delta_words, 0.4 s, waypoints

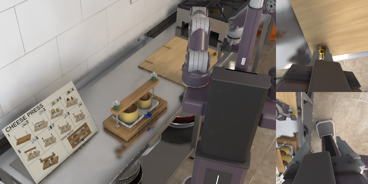R 474 1062 1517, 0 100 0, 96 0 -28, 94. L 314 1338 1709, -1 100 -1, 86 1 51, 19. Base. Camera 1361, 0 64 77, 100 0 0

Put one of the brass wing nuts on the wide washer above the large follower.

R right 0 L left 15 up 72 near 27 cw 1 close 19
